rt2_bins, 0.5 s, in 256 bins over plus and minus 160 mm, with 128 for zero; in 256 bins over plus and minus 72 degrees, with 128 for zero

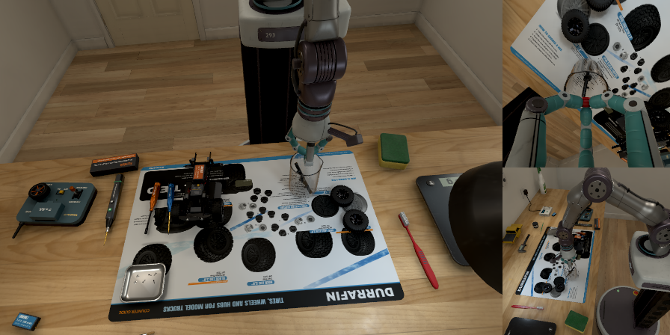R 436 28 120, 0 0 -100, 37 -93 0, 9, tips 0 -12 111, 10 6 111, -8 5 110. Camera 840 -83 610, -62 -2 -79, 5 100 -6

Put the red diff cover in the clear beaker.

0 126 135 110 128 128 130 255 128 128 128 128 127 127 128 128 128
